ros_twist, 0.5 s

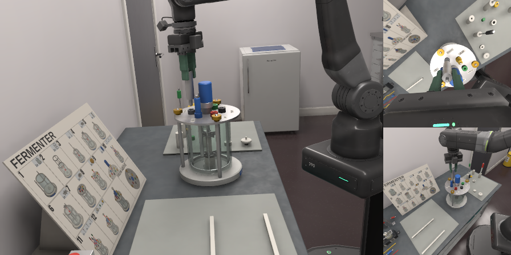R 531 -211 320, 0 1 -100, -88 -47 0, 24. Base. Camera 985 719 512, -41 -85 -32, -89 46 -8

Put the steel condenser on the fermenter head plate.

twist: {linear: {x: -0.001, y: 0.001, z: -0.034}, angular: {x: -0.02, y: 0.00, z: 0.00}}
gripper: {position: 0.016}
cmd_vel: {linear: {x: 0.000, y: 0.000}, angular: {z: 0.000}}
